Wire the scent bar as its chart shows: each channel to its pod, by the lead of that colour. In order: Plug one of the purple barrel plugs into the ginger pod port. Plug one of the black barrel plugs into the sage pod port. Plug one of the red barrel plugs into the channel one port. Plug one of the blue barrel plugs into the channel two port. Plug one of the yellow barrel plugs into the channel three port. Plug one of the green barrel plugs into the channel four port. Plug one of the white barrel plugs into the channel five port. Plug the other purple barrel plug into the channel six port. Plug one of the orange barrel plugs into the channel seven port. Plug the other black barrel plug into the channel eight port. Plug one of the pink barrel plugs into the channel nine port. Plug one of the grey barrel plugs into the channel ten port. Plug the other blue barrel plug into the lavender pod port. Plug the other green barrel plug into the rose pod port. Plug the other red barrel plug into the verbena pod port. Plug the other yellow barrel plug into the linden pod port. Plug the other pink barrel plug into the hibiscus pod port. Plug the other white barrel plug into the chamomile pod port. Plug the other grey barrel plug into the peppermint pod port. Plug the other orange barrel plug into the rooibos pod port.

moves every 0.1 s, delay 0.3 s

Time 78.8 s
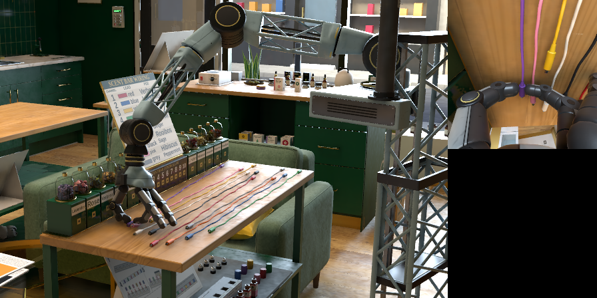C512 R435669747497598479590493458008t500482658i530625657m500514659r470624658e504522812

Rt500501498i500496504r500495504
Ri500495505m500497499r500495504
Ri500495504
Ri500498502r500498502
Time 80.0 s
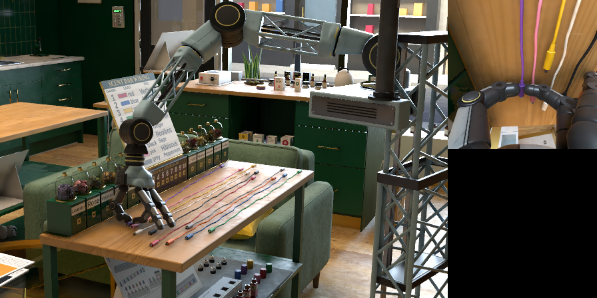C512 R435668747497598480590494458005t500484657i530620661m500512659r470618663e505520812

R500483500t500505498i500497502m500493496r500497502
R501487500i500497502m500491496r500498502
Rt500506497i500497502m500491495r500498502
Ri500497502m500490495r500497502
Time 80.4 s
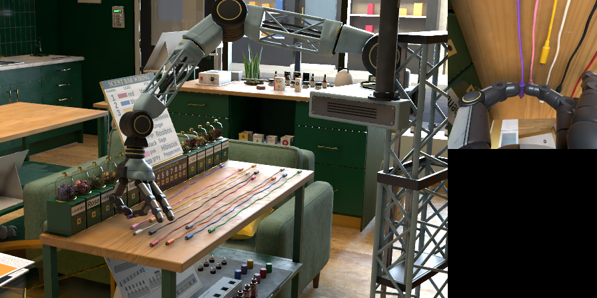C512 R435662747497598480590494458005t500484658i530616664m500512659r470615664e505516812

Rt500507496m500489494
Rt500508496i500497502m500488493r500498501
R500498500500501499500m500487493r500498501
R500491501499505498500
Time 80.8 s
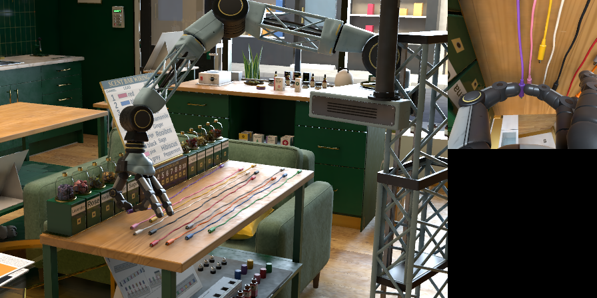C512 R435659747497598480590494458004t500484658i530612667m500512660r470612667e506514813

R501484501499510497500t500509495i500498502m500486492r500498502
R501482502499515496500t500510494i500497502m500485491r500498502
R502484502498517494500
R501487504498518494500t500511494i500497501m500483490
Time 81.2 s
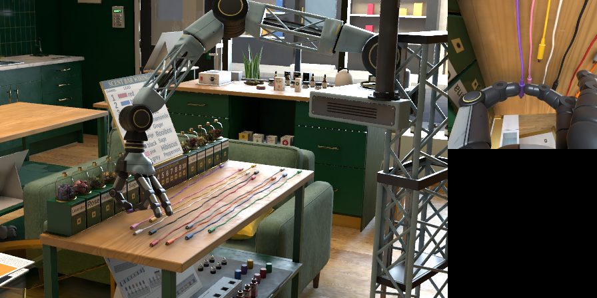C512 R435657747498598479588492454004t500484658i530610668m500512660r470609668e507512813

R502488506497518494500i500498501
R504489506497519495500t500512493i500498501m500482489
R504489508496519495500
R505492509496518495500t500513492i500497502m500481488r500499501
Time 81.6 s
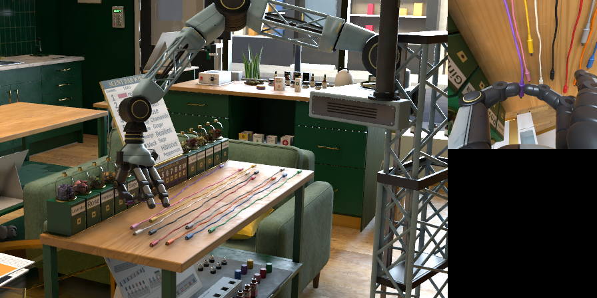C512 R435651748500597477574485434004t500485658i530606670m500512660r470608670e508507814

R506494511496518495500
R507497511496518496500i500497502m500479487
R507499512495518496500t500514491i500497501m500479486r500501499
R507502512495518496500
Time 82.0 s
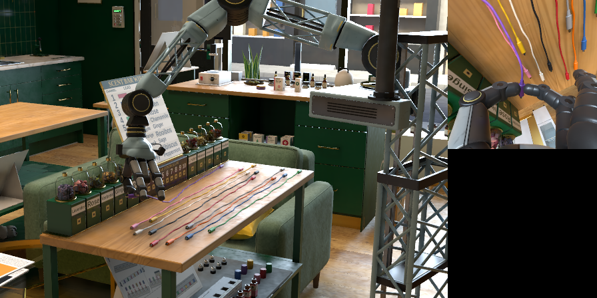C512 R437647751500596472553476419004t500485659i530604672m500512660r470608670e510503818

R506503512494518496500i500498501m500477485r500500499
R504504512494518497500t500515490i500498501m500477484r500497502
R502506512494518498500i500497502m500476484r500495503
R500507512494518498500t500516489m500476483r500494503
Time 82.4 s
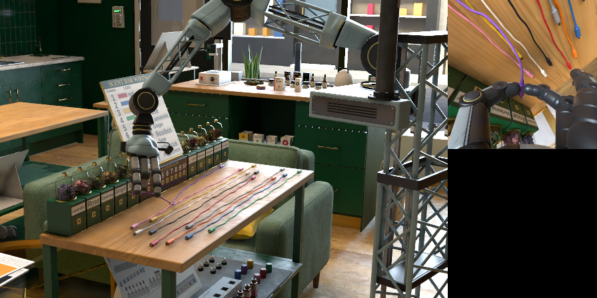C512 R440647755497594467529469410004t500485659i530600673m500512660r470608670e512501824

R499508510494518498500
R498509510494518499500t500517489i500498501m500475482r500496502
R497509510494518499500i500497501r500495502
R497509509494519500500
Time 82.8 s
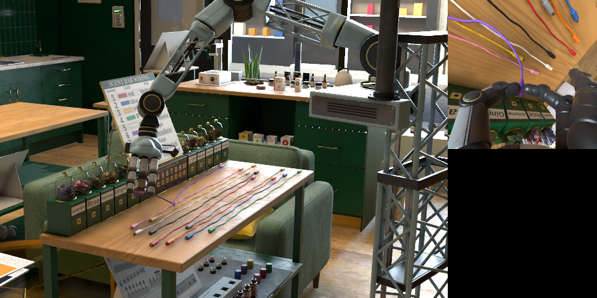C512 R440650759491591460504461408004t500485659i530598675m500512660r470601673e514503831

R495509509494519500500
R493512509494517501500r500498501
R491515511495515501500
R490516511497510501500
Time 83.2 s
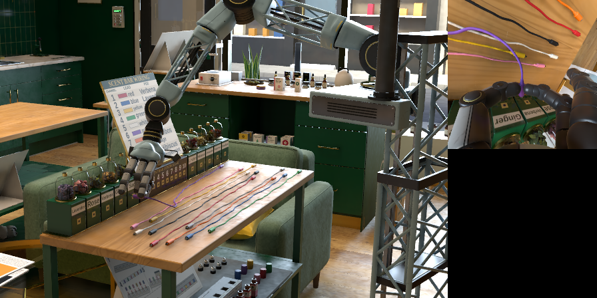C512 R438653763481588457480453414004t500485659i530595676m500512660r470596676e515505836

R490513509499505500500
R494508505
R497503502
R500500500500500501500
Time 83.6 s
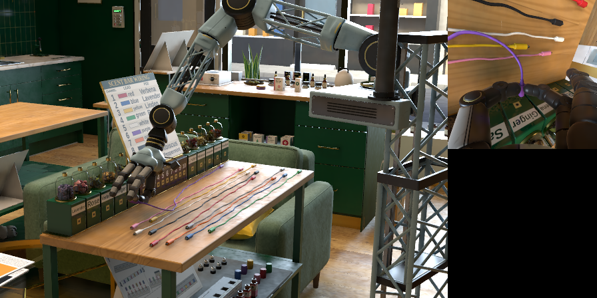C512 R434659767473586456465448422004t500485659i530595676m500512660r470595676e515511839

hold
hold
Ri500513494r500515492
Ri500515492
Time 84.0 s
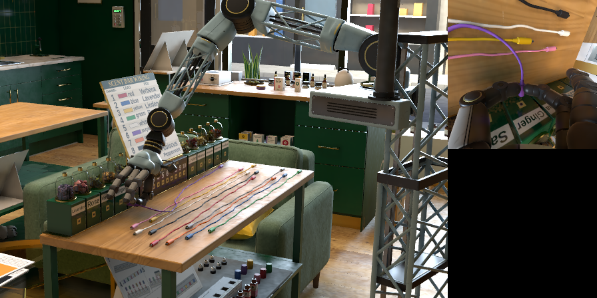C512 R433660768473585456465448422004t500485659i530595676m500512660r470595676e515512840

Ri500515491r500515491
Ri500515490r500514490
Ri500514490r500514489
Ri500513490r500512491
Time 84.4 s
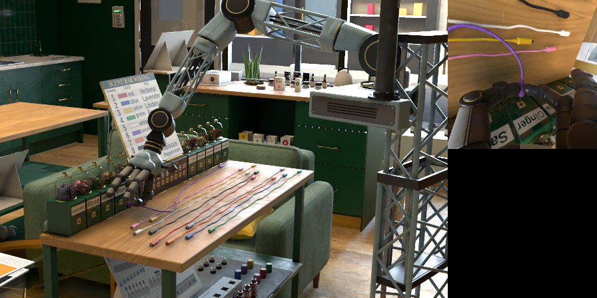C512 R433660768473585456465448422004t500485659i530607670m500512660r470607670e515512840

Ri500508493
Rr500504496
hold
hold
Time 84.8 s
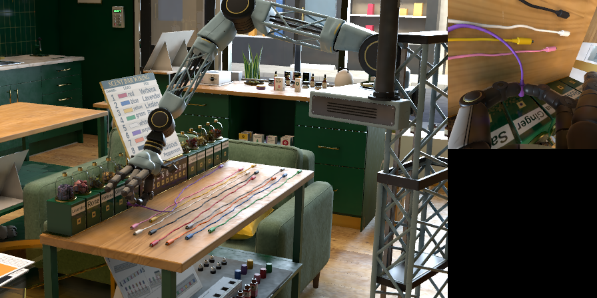C512 R433660768473585456465448422004t500485659i530623658m500512660r470624658e515512840

R495498503
R491497504
R491498504
R495499502
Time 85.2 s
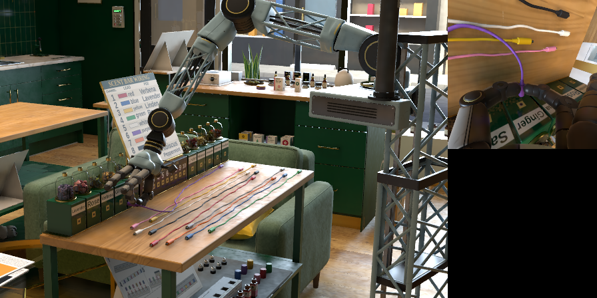C512 R433660768473585456465448422004t500485659i530626656m500512660r470626655e515512840

R497500502
R497500502
R497500502
R497499501
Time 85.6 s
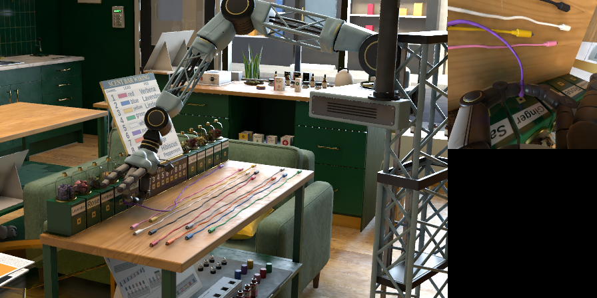C512 R430660769473585456465448422004t500485659i530626656m500512660r470626655e514513840

R498499501
hold
hold
Rt500507496i500496504m500491495r500498503
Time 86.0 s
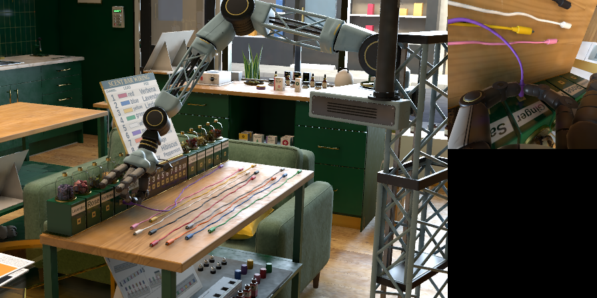C512 R429660770473585456465448422004t500485659i530626656m500512660r470626655e514514840

Rt500513492i500493506m500482489r500495505
Rt500518488i500493506m500475483r500493506
Ri500493506r500493506
Ri500492506r500492506
Ri500492506r500492506
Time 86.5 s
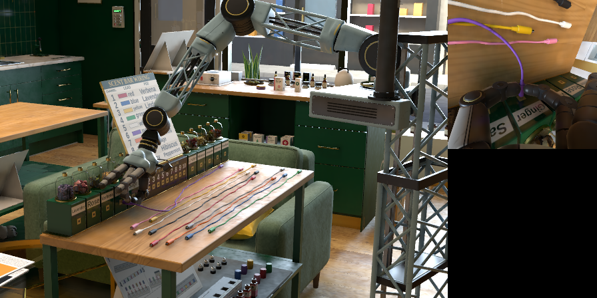C512 R429660770473585456465448422004t500485659i530621660m500512660r470623658e514514840

R498499501i500492506r500492506
Ri500492505r500492505
R497500502
R495500502i500497502r500492505
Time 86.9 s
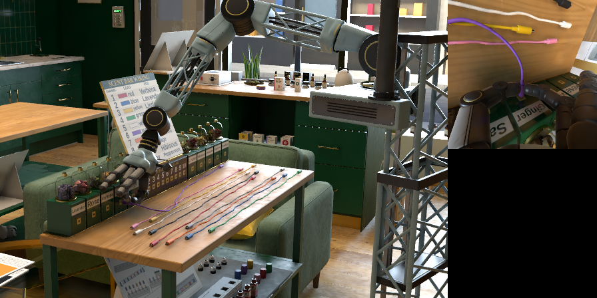C512 R429660770473585456465448422004t500485659i530612667m500512660r470617663e514514840

R493500503i500495503
R492500504
R491499504i500498501
R490499505i500499500
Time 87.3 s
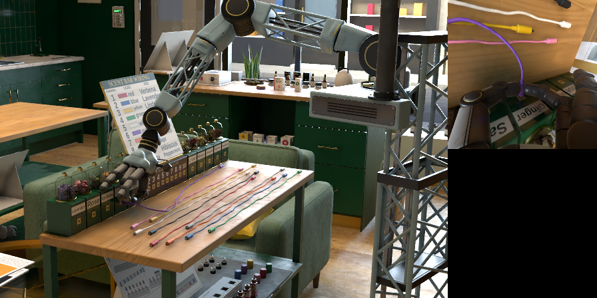C512 R429660770473585455465448422004t500485659i530606671m500512660r470616664e514515841

R489499505
R489499505i500498501
R491499504i500496502r500492505
hold
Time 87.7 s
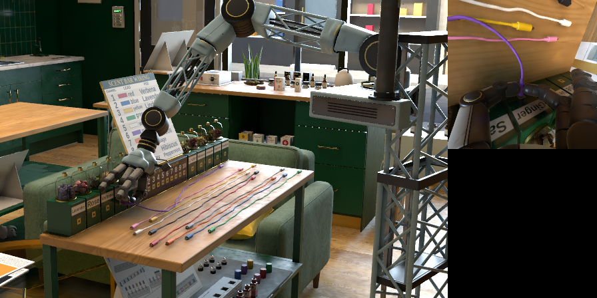C512 R428660770473585455466448422004t500485659i530602674m500511660r470616664e514516841

R496499502
R498499501
R500499500
R502499500
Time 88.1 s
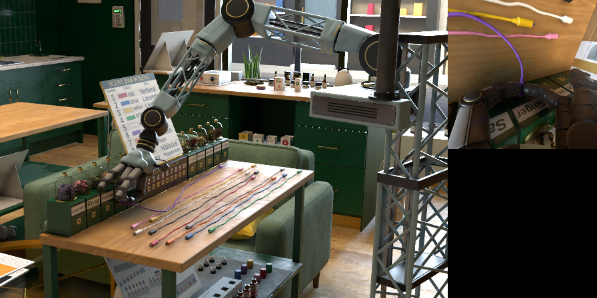C512 R427660771472585455466447422004t500485659i530598675m500511660r470615664e514516841

R500499501
R498499502
R497499503
R495499503
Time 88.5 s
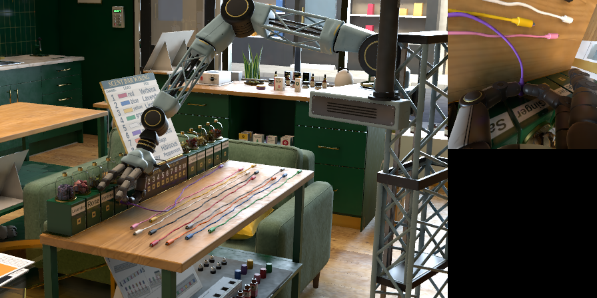C512 R427660771471585455466448422003t500485659i530598675m500511660r470615664e514515841

R496499502
R497499502
hold
hold
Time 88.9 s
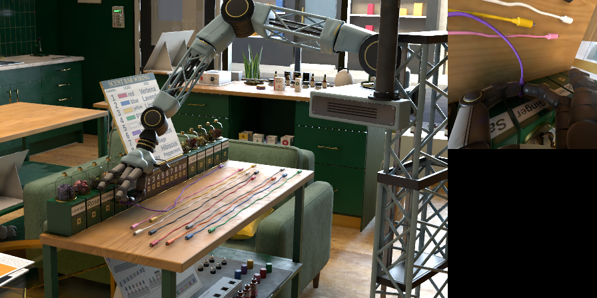C512 R427660771472585455466448422003t500485659i530598675m500511660r470615664e514516841

R498499501t500510494i500499500m500487492r500496503
Rt500500499i500499500m500499500r500500501
Rt500499500i500501500m500501500r500499500
Rt500499500i500501500r500499500
Rt500499500m500502500
R499499502t500498500
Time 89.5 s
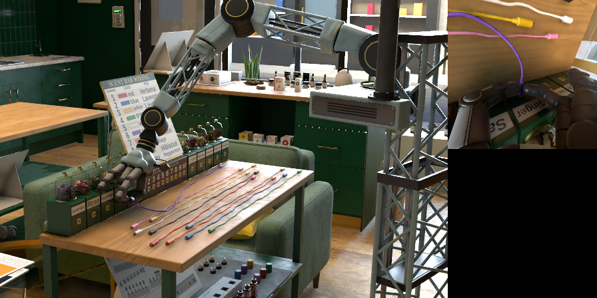C512 R427660771472585456466448422004t500484659i530597675m500512661r470616664e514515841

R501495503t500494500i500501499m500505500
R503491504i500514492m500506500r500501500
R507486506t500496499i500520487r500507495
R511485506t500499499i500520487r500508494
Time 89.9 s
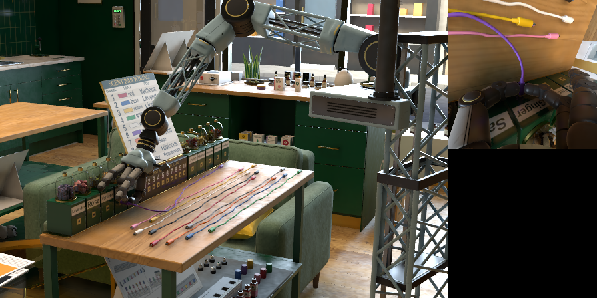C512 R427660771472585456466448422007t500483659i530598675m500513661r470616663e514515840

R514484505i500512491r500507495
R514486502i500508493
R510491501i500505496
hold
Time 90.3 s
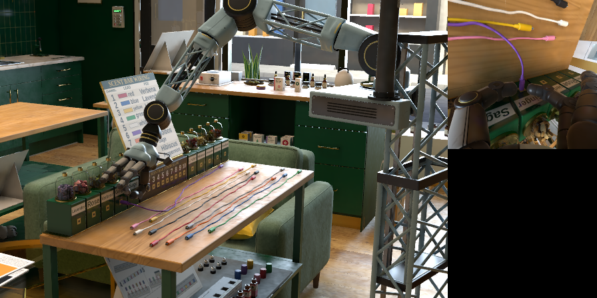C512 R431654773472585456465448422017t500478658i530620661m500519661r470624658e517508843

hold
hold
hold
R506496494501495499500
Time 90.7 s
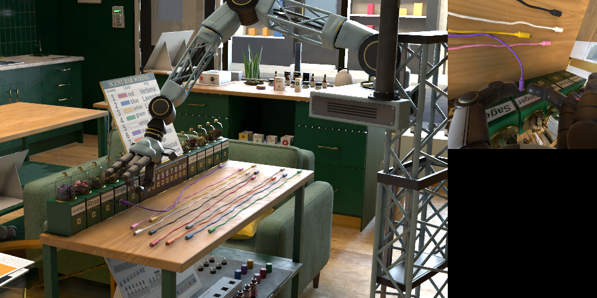C512 R433651774472585456465448422017t500478658i530625657m500519661r470625657e519506844

R511492488503490499500
R513490484505485500500
R512492485506483500500
R509493485506481500500e495492482
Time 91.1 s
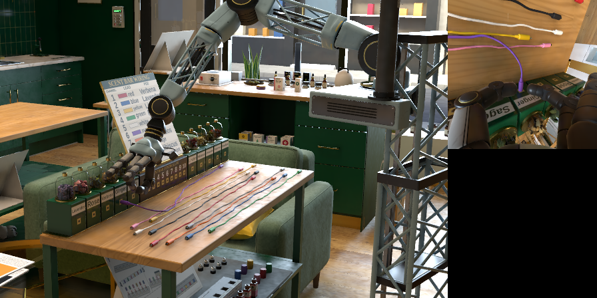C512 R435650771476586456470450419017t500478658i530624657m500519661r470625657e518504842

R509495485506481500500e495494482
R509495484506481500500e495495482
R509495484506481501500e495496483
R507495484505481501500e495495482
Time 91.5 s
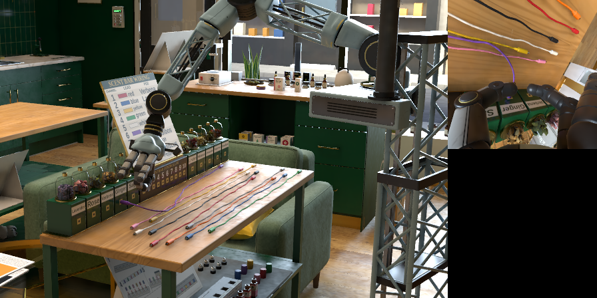C512 R439648766485589458489456411017t500479658i530624657m500519661r470625657e517501838

R507496483505481501500e494497481
R507497483505481502500e495497482
R507498483505481503500e495498483
R507499483505482503500e495499483
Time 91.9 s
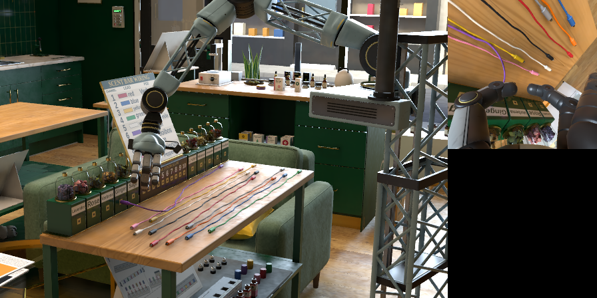C512 R443646759495593462517464408017t500479658i530624657m500519661r470625657e515499829

R507499482505482503500
R507500482505481504500
R506500482505481504500
R506501483504481504500
